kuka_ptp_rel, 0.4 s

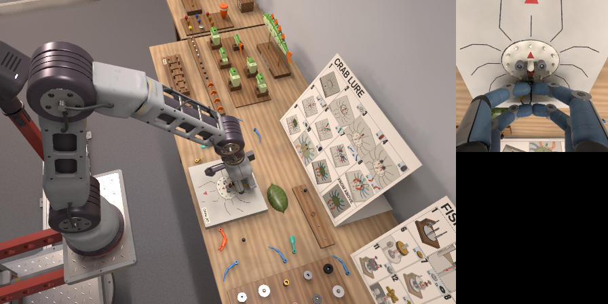R joints 4 11 124 3 33 -99, 786 -25 28, 21 1 -98, -5 100 0, 1, tips 18 -9 131, 18 8 131, -18 6 130, -18 -6 130. Torso joints 242. Camera 577 -514 929, 18 55 -82, 95 -30 1

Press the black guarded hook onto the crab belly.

PTP_REL {A1 0.01, A2 0.68, A3 0.34, A4 0.09, A5 -1.03, A6 -0.11}
GRIP(0.0)
